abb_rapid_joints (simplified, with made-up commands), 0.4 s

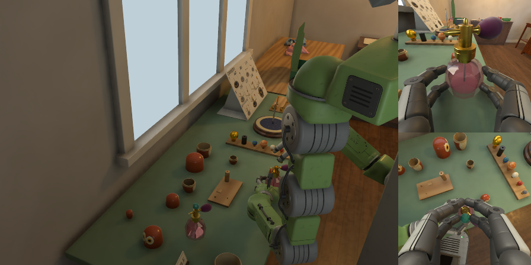R joints -11 -49 54 111 150 98 -120, 427 -131 1006, 54 11 -83, 19 -98 -1, 0, tips 19 -6 146, 18 7 146, -18 17 146, -18 -16 146. L joints -27 -9 -3 84 95 -36 3, 427 -125 853, 48 -83 -29, -86 -50 0, 62, tips 19 38 146, 18 -40 146, -18 -38 146, -18 37 146. Torso joints 806. Base. Camera -319 790 1766, 70 -50 -51, -57 -82 2
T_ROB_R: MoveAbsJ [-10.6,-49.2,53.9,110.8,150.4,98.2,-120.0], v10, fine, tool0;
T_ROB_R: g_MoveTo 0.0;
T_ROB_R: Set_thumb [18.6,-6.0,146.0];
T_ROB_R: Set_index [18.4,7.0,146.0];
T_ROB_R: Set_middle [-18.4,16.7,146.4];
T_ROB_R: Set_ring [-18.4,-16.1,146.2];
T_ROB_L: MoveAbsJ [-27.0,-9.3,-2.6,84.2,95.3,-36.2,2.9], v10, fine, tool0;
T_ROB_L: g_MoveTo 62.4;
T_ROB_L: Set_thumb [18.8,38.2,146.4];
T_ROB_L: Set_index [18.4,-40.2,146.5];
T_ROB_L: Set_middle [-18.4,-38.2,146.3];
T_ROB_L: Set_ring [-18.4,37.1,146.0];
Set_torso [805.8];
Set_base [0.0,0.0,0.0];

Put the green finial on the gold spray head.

T_ROB_R: MoveAbsJ [-10.5,-48.7,51.9,110.1,151.5,95.4,-118.9], v40, fine, tool0;
T_ROB_R: Set_thumb [18.6,-3.9,145.1];
T_ROB_R: Set_index [18.4,3.3,144.7];
T_ROB_R: Set_middle [-18.4,12.5,144.7];
T_ROB_R: Set_ring [-18.4,-12.1,144.8];
T_ROB_L: MoveAbsJ [-26.9,-9.3,-2.7,84.2,95.8,-36.3,2.5], v10, fine, tool0;
T_ROB_L: g_MoveTo 47.7;
T_ROB_L: Set_thumb [18.7,8.7,138.0];
T_ROB_L: Set_index [20.9,1.7,132.5];
T_ROB_L: Set_middle [-15.4,3.8,131.3];
T_ROB_L: Set_ring [-15.4,-3.9,131.0];
Set_base [0.2,0.1,0.0];
